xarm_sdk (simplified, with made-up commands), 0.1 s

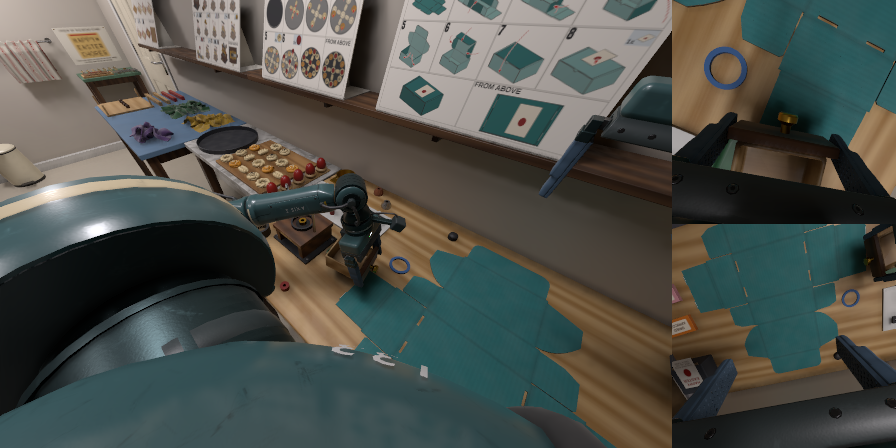R 455 -37 364, 0 0 -100, 0 100 0, 110. L 380 224 70, 7 -27 -96, -98 -22 -1, 99. Base. Head 44 44. Camera 89 57 532, 52 49 -70, 69 -72 0
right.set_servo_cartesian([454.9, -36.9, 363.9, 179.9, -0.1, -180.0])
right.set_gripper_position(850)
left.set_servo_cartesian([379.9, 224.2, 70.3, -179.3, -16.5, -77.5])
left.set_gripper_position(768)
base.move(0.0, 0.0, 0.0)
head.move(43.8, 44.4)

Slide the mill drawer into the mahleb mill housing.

right.set_servo_cartesian([454.7, -36.9, 363.8, 180.0, 0.0, -180.0])
left.set_servo_cartesian([353.2, 229.1, 70.2, -179.3, -16.4, -87.0])
left.set_gripper_position(695)
